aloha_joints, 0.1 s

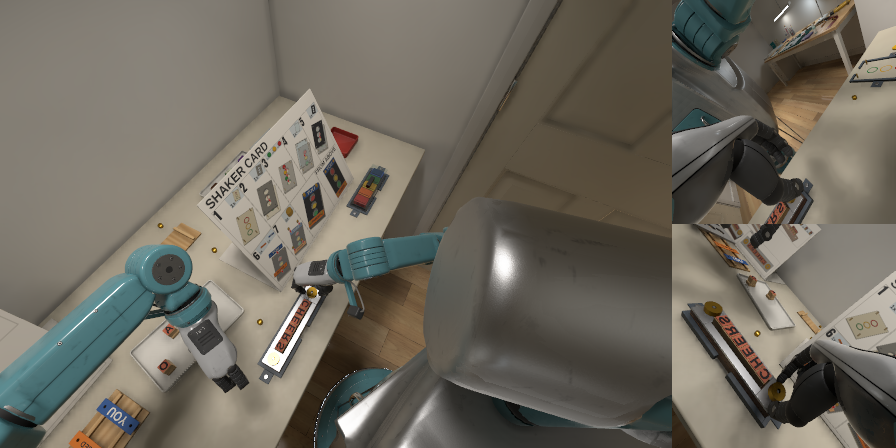R joints 47 16 -63 122 25 -88 34, 393 30 845, 0 0 -100, 74 68 0, 15, tips 12 26 124, 19 68 125, 7 44 70. L joints 103 54 -99 115 126 -99 -107, 325 243 943, -5 3 -100, 98 18 -4, 34, tips 15 -22 124, 24 -71 125, 6 -71 125. Torso joints 256. Base. Camera 168 146 1528, 43 -33 -84, -55 -83 4
[1.806, 0.945, -1.727, 2.011, 2.204, -1.721, -1.875, 0.35, 0.015, -0.022, 0.124, 0.024, -0.071, 0.125, 0.006, -0.071, 0.125, 0.823, 0.286, -1.100, 2.136, 0.429, -1.540, 0.596, 0.16, 0.012, 0.026, 0.124, 0.019, 0.068, 0.125, 0.007, 0.044, 0.070, 0.256, 0.000, 0.000, 0.000]

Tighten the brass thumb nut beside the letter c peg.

[1.806, 0.945, -1.727, 2.011, 2.204, -1.721, -1.875, 0.35, 0.015, -0.022, 0.124, 0.024, -0.071, 0.125, 0.006, -0.072, 0.125, 0.823, 0.286, -1.100, 2.136, 0.428, -1.540, 0.596, 0.06, -0.001, 0.033, 0.124, 0.031, 0.061, 0.125, 0.007, 0.044, 0.071, 0.256, 0.000, 0.000, 0.000]
